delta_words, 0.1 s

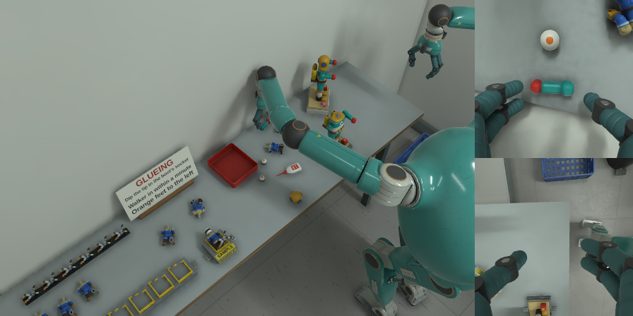R 641 1237 1337, 2 100 0, 66 -1 -75, 61, tips 0 -40 146, 12 38 147, -12 39 147. L 64 1432 1278, 0 100 1, -61 1 -79, 68, tips 0 43 146, 12 -42 147, -12 -42 147. Base. Camera 1475, -3 80 60, 100 3 0

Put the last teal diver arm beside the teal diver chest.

R right 0 open 1t500501500i500500500m500500500 L down 19 tipaway 0 open 1t500501500i500500500m500500500 B500500500
